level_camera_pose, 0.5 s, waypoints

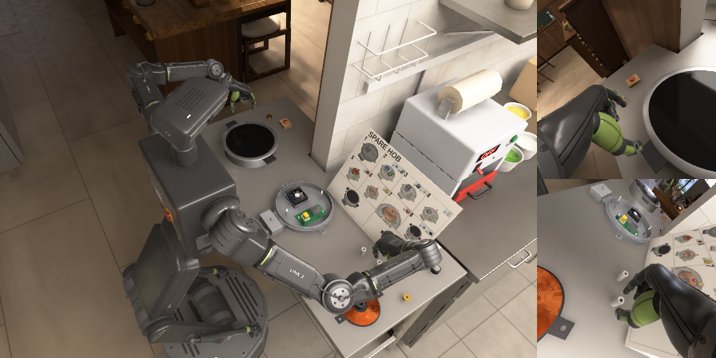R 399 1156 632, 0 100 0, -52 0 85, 16, tips 15 25 125, 16 68 125, 6 44 74, -10 40 66, -21 39 60. L -84 1092 1323, 6 98 -18, -94 -1 -35, 47, tips 15 -4 124, 15 -90 125, 6 -44 74, -10 -41 66, -21 -39 59. Base. Camera 1205, 2 76 65, 100 -2 0
R600789408500600500448500585016t500500500i500500500m500500500r500500500l500500500 L479773581506598482406499465047t500500500i500500500m500500500r500500500l500500500 B500500500

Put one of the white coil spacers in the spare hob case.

R600796408501600501448500586015 L479773581506598482406499465048t500499500i500499500
